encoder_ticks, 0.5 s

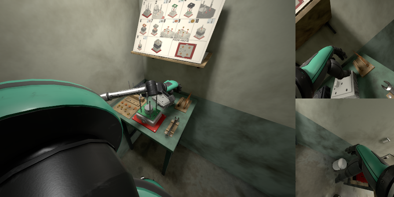R joints -4 78 50 114 84 -98 15, 378 -440 403, 0 0 -100, 100 0 0, 96, tips 15 -12 123, 21 106 124, 4 106 125, -13 107 122, -28 104 102. L joints 11 65 -20 118 20 -38 49, 540 289 153, 46 -5 -89, -88 9 -46, 44, tips 15 -17 125, 24 -77 126, 6 -77 125, -10 -40 66, -22 -39 60. Torso joints 316. Base. Head 45 39. Camera 86 60 553, 51 54 -66, 70 -71 -4
2003,2938,2613,3346,3006,936,2220,96,15,-12,123,21,106,124,4,106,125,-13,107,122,-28,104,102,2172,2785,1815,3386,2270,1615,2607,44,15,-17,125,24,-77,126,6,-77,125,-10,-40,66,-22,-39,60,316,0,0,2048,2557,2496

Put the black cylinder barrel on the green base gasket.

2003,2938,2613,3346,3006,936,2220,96,15,-12,123,21,106,124,4,106,125,-13,107,122,-28,104,102,2267,2843,1767,3220,2500,1622,2471,45,15,-17,125,24,-77,126,6,-77,125,-10,-40,66,-22,-39,60,316,0,0,2048,2558,2495
